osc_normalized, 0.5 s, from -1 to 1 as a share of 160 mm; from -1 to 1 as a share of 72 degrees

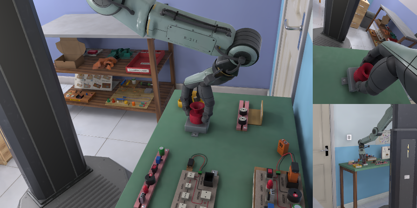R 487 261 49, -2 -8 -100, -98 20 0, 41, tips 20 23 149, 31 83 151, 8 83 150, -13 48 80. Base. Camera 897 -296 529, -61 58 -53, 73 67 -10

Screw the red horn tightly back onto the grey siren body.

[0.004, -0.001, -0.004, 0.000, 0.000, -0.028, 0.62, 0.025, 0.241, -0.084, -0.016, -0.128, -0.041, -0.003, -0.125, -0.042, 0.000, 0.000, -0.032, 0.000, 0.000, 0.000]
